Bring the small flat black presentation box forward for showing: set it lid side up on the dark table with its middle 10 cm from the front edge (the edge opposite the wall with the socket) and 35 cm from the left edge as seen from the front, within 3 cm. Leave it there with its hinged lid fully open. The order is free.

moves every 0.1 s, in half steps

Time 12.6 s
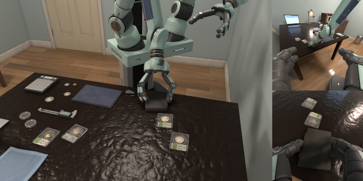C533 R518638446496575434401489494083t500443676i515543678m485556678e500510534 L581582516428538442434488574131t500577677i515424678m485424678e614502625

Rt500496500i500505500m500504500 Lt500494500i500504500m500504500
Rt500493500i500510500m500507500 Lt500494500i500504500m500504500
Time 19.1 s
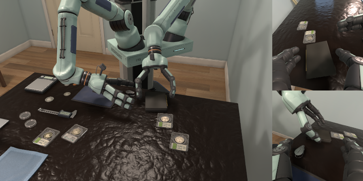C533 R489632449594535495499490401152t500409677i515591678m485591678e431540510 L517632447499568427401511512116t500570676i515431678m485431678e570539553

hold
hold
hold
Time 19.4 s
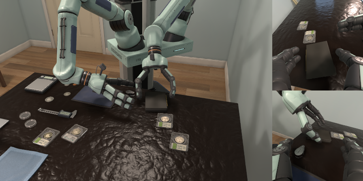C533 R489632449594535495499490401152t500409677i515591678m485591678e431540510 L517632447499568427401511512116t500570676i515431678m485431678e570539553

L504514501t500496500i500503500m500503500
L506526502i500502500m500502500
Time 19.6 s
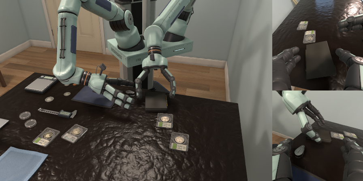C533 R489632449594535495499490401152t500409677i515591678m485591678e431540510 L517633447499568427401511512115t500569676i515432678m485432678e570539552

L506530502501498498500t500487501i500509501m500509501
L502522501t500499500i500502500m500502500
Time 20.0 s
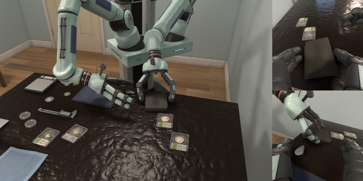C533 R489632449594535495499490401152t500409677i515591678m485591678e431540510 L518638447500568427401512511102t500562677i515437678m485437678e569541551

L500504500t500482500i500516500m500516500
Lt500507500i500496500m500496500
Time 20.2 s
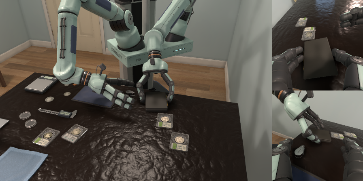C533 R489632449594535495499490401152t500409677i515591678m485591678e431540510 L517638447499568427401511511086t500554677i515446678m485445678e569541551

Lt500514499m500491499
Lt500516498m500490499
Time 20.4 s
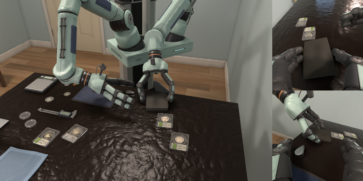C533 R489632449594535495499490401152t500409677i515591678m485591678e431540510 L518638447499568427401511511098t500560677i515441679m485439678e570541551

Lt500512498m500496499
Lt500498500i500501499m500502500
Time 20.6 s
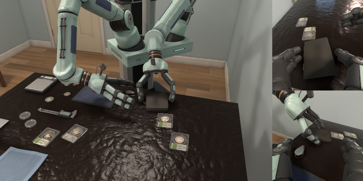C533 R489632449594535495499490401152t500409677i515591678m485591678e431540510 L518638447500568427401511511109t500568676i515437678m485435678e570541551

Lt500489501i500505500m500508501
Lt500485501i500509500m500511501
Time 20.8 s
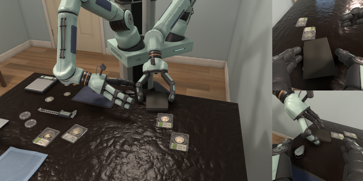C533 R489632449594535495499490401152t500409677i515591678m485591678e431540510 L518638447499568427401511511104t500565676i515439678m485438678e570541551

Lt500487500i500510500m500512500
Li500511500m500511500
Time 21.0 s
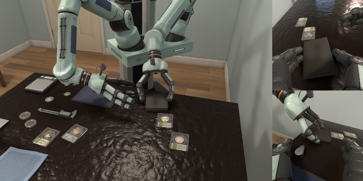C533 R489632449594535495499490401152t500409677i515591678m485591678e431540510 L518638447499568427401511511089t500556677i515445678m485445678e570541551

Lt500507500i500505500m500499500
Lt500501501m500504500
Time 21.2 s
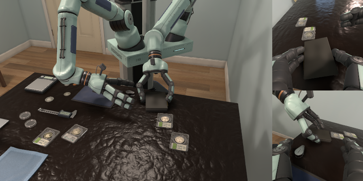C533 R489632449594535495499490401152t500409677i515591678m485591678e431540510 L518638447499568427401511511086t500557676i515450678m485446678e570541551

Lt500493500i500505499m500509499
Lt500482499i500513499m500517499
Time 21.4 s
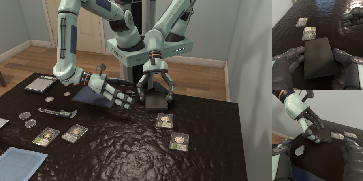C533 R489632449594535495499490401152t500409677i515591678m485591678e431540510 L518638447499568427401511511086t500558677i515451678m485447678e570541551

Li500512499m500515499
Lt500481498i500511499m500519498
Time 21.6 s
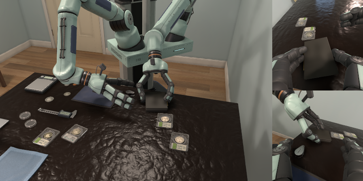C533 R489632449594535495499490401152t500409677i515591678m485591678e431540510 L518638447499568427401511511078t500554677i515461677m485447678e569541551

Lt500482498i500507499m500522498
Lt500482498i500505499
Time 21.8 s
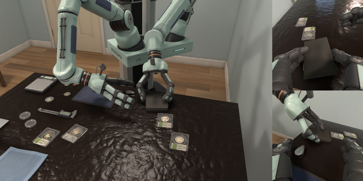C533 R489632449594535495499490401152t500409677i515591678m485591678e431540510 L518638447499568427401511511076t500554676i515465677m485446678e569541551

R507502498t500502500i500498500m500498500
R535510493501498498500t500505500i500495500m500495500
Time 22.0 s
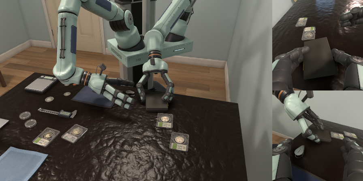C533 R489632449594535495499490401152t500409677i515590678m485590678e431540510 L518638447500568427401511511075t500554676i515467676m485446678e569541551

R564518487501496498500t500508500i500492500m500492500
R574524488t500509500i500490500m500490500
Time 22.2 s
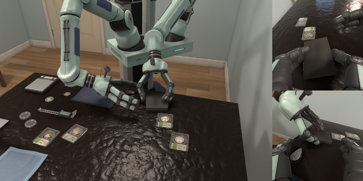C533 R496634448594534497500490400148t500414677i515585679m485585679e433542507 L518638447500568427401511511075t500553676i515467676m485446678e569541551

R566522494t500502500i500499500m500499500
R548516500t500507502i500496501m500496501 L500504500
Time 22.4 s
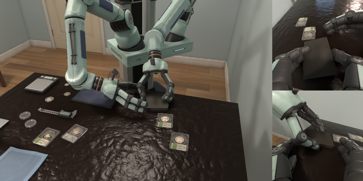C533 R503637447594534497501490400139t500418677i515580679m485580679e436544504 L518638447500568427401511511075t500553676i515467676m485446678e569541551

R528510501t500499500i500499500m500499500
R513506501t500502499i500497499m500497499
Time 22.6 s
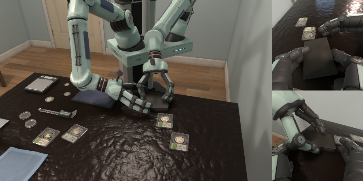C533 R507638447594534497501490400136t500420678i515579679m485580679e438544504 L518638447500568427401511511074t500553676i515467676m485446678e569541551

Rt500501500i500499500m500499500
Rt500510502i500493502m500493502
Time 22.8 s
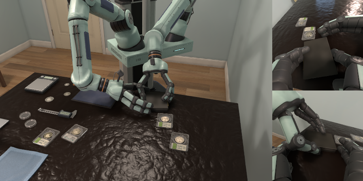C533 R507638447594534497500490400136t500420677i515578678m485578678e438544503 L518638447500568427401511511074t500553676i515467676m485446678e569541551

Rt500500499i500500499m500500499
Rt500503500i500497500m500497500
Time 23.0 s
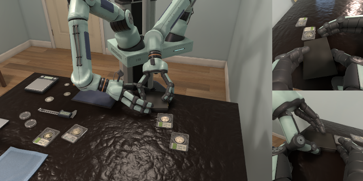C533 R507638447594534497500490400127t500425678i515575680m485575680e438544503 L518638447500568427401511511074t500553676i515467676m485446678e569541551

R499500502t500497498i500502498m500502498
R499498504t500502499i500498499m500498499
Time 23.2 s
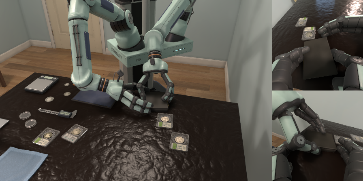C533 R507638447594534497500490400129t500424677i515575679m485576679e438544504 L518638447500568427401511511074t500553676i515467676m485446678e569541551

R499498504t500505499i500495499m500495499
R499500504t500509500i500491500m500491500
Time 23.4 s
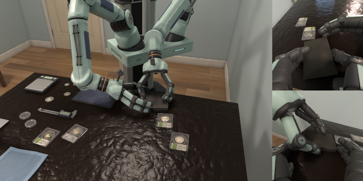C533 R507638448594534497500490400126t500426677i515573678m485575678e438544504 L518638447500568427401511511074t500553676i515467676m485446678e569541551

Rt500510500i500490500m500500501
Rt500508500i500489500m500501501
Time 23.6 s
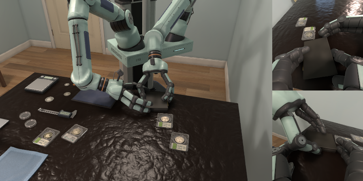C533 R507638448594534497500490400117t500431677i515567678m485575677e438544504 L518638447500568427401511511074t500553676i515467676m485446678e569541551

R500500503t500501500i500489500 Lm500524497
Rt500492500i500488500
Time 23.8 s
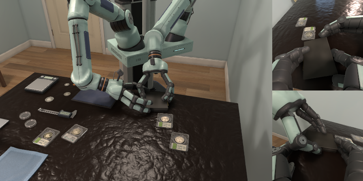C533 R507638448594534497500490400113t500434677i515561678m485577678e438544504 L518638447500568427401511511074t500553676i515467676m485446678e569541551

Ri500488500m500499500
Rt500506501i500495501m500492502
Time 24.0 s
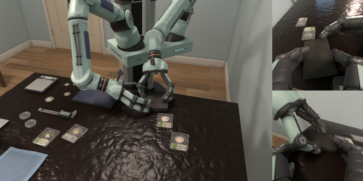C533 R507638448594534497500490400115t500427677i515553678m485577678e438544504 L518638447499568427401511511074t500553676i515467676m485446678e569541551

R502496501t500523501i500490500m500483503
R502490501t500534499i500483499m500473503
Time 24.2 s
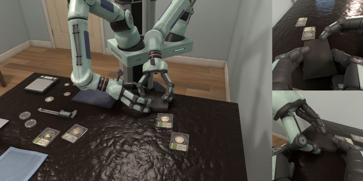C533 R507638448594534497500490400106t500435677i515550678m485576678e438543504 L518638447499568427401511511074t500553676i515467676m485446678e569541551

R502488501500500506500t500529498m500473502
R503484500501500508500t500531497i500485498m500466501
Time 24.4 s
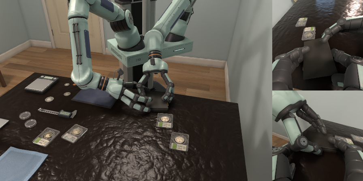C533 R507637448593536497500491400097t500438677i515538677m485577678e438542505 L518638447499568427401511511074t500553676i515467676m485445678e569541551

R504482498499500510500t500531496i500489497m500462500 L502504501
R503482497499500507500t500532496i500491498m500460500
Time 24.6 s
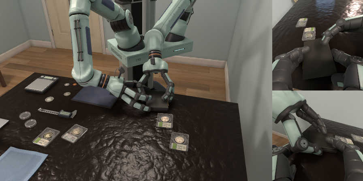C533 R507636448592539497501491400093t500439677i515531676m485578678e440539506 L518637447499568427401511511074t500552676i515467676m485445678e570541551

R501486498499500504500m500459500
hold
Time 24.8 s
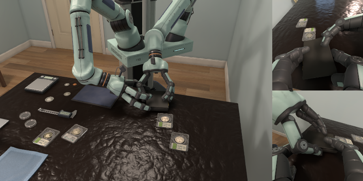C533 R508635448591541498501491400090t500440677i515527675m485578677e440538506 L518637447499568427401511511074t500552676i515467676m485445678e570541551

hold
hold
Lt500476497i500507499m500532495
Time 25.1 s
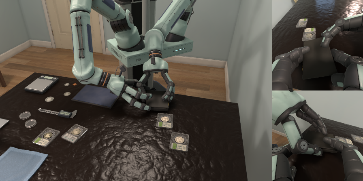C533 R508635448591541498501491400090t500440677i515526675m485578677e441538507 L518637447499568427401510511074t500552676i515467676m485444678e570541551

R500492497 Lt500472496i500510498m500536494
R500490497 Lt500470495i500511498m500538494
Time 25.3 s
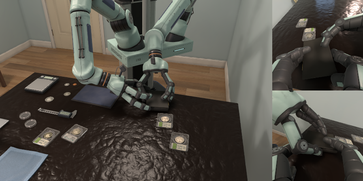C533 R508635448591541498501491400090t500440677i515526675m485578677e441538507 L518637447499568427401510511070t500551676i515472675m485444678e570541551

R500488497 Lm500539493
R498488499 Lm500540493
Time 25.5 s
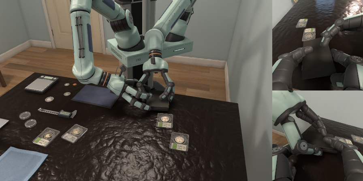C533 R508635448591541498502491400090t500440677i515526675m485578677e441538507 L518636447499568426401510511067t500550676i515477674m485443678e570541551

Lm500542493
hold
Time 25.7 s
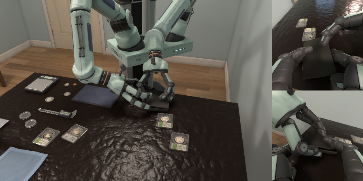C533 R508634448591541498502491400090t500440677i515526675m485578677e441537507 L518637447499568426401510511068t500550676i515477674m485444678e570541551

R498494499
hold
L500500500500500500500
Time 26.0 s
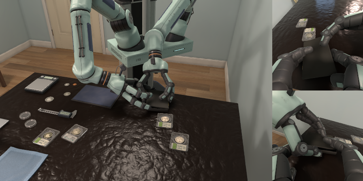C533 R508634448591541498501491400090t500440677i515526675m485579677e441537507 L518637447499568426401510511068t500550676i515477673m485444678e570541551

hold
hold
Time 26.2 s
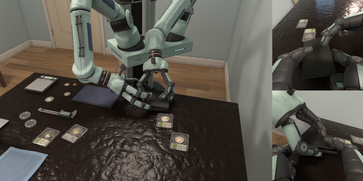C533 R508633448591541498501491400089t500440677i515526675m485579677e441537507 L518636446498567426401510511068t500550676i515477674m485444678e570541551

hold
L500500500500500500500
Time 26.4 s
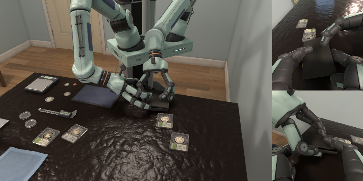C533 R508634448591541498501491400089t500440677i515526675m485579677e441537507 L517636446498567426401510511068t500550676i515477674m485444678e570541551

hold
Rt500529497m500456501
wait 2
L500500500500500500500
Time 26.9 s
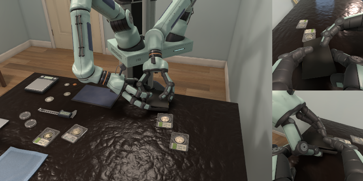C533 R508633448591541497501491400089t500441677i515526675m485579677e441537507 L517636446498567426401510511067t500550676i515477674m485444678e570540551

hold
hold
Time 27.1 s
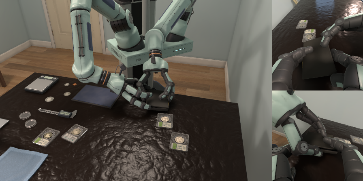C533 R508633448591541497501491400089t500441677i515526675m485579677e441537507 L517636446498567425401509511067t500550676i515477674m485444678e570540551

hold
R499502502t500526497i500502500m500462501 Lt500482498i500501500m500525498
R499504502t500520498i500506501m500466502 Lt500497500i500501500m500504500
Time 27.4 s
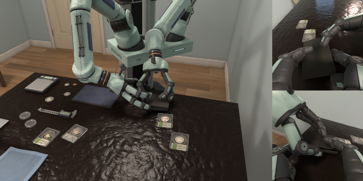C533 R508634448591541497501491400090t500441677i515527675m485580676e441537507 L517636446498567425401509511068t500551676i515477674m485443678e570540551

Rt500516499i500509502m500469502 Lt500501500i500499500m500499500
R498502499t500513500i500509502m500471503
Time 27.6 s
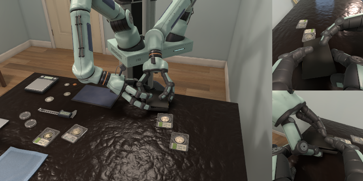C533 R508634448591541497501491400093t500440676i515532676m485579676e441537507 L517636446498567426401509511070t500552676i515477674m485442678e570541551

Rt500512500i500507501m500473503 Lt500501500i500498500
R499502502t500511500i500505501m500474503 Li500498500m500499500
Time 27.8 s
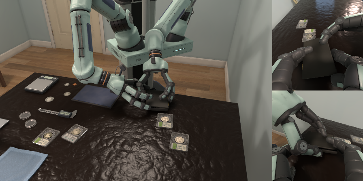C533 R508634448591541497501490400096t500439676i515536677m485579676e441537507 L517636446498567426401510511072t500553676i515476674m485441678e570541551

R499502502t500511500i500504501m500475503 L502504504503500497500t500503500i500495500m500496500
R499504502t500511500m500476503 L502504510504500495500t500507500i500486502m500491500
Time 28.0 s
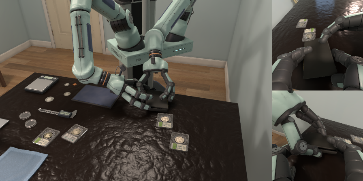C533 R508634448591541497501490400098t500438676i515539678m485578677e441537507 L518637447499568426401511511076t500555676i515474674m485439678e570541551

R497504500500500497500t500511500i500502500 L504482514t500511500i500478504m500490500
L503454521501500498500t500513500i500474504m500490500
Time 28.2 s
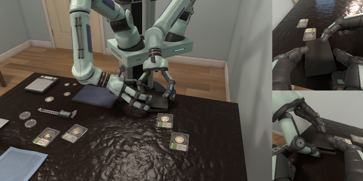C533 R507635448592540497501491400099t500437676i515540678m485577677e440538506 L518632449500568427401511511099t500564676i515455678m485431679e570537554

R500502500500500497500m500478502 L505436537t500508500i500478502m500495500
R502504501500500497500i500501500 L510432552t500501500i500484500
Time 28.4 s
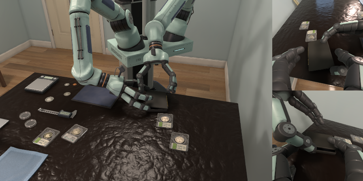C533 R507635448592539497501491400099t500437676i515540677m485577677e440539506 L519627453500568427401512511108t500568676i515446678m485429679e571534556

L521444567t500496500m500501499
R500498500499500502500t500512500i500501500 L529464576i500495500m500502499
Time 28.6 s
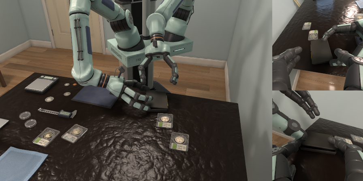C533 R507636448592538497501491400099t500437676i515540677m485577677e440539506 L521621460499568427401512511107t500565676i515440678m485430678e574527562

R503494500499500513500 L538498578496500499500t500497500m500503499e531460538
R506490500500500524500 L540528570491500495500m500503500e525482520
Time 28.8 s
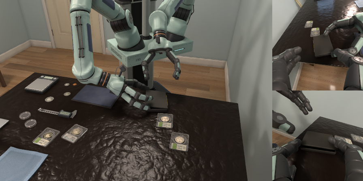C533 R507635448590544497502491400099t500436676i515541677m485576677e441538507 L525622468500566425401513511105t500563676i515439678m485432678e577522566

R510480501501500533500 L529548546487500494500
R513472501502500537500 L511552523483500493500m500503500
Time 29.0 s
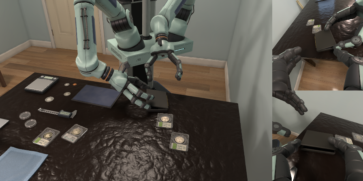C533 R508633448584555498503491400099t500436676i515541677m485576677e445532509 L528627472501562422402516511105t500563676i515439678m485433678e579522566

R514468499501500538500 L498542506481500491500
R517470499500500540500 L491526492481500491500m500503500
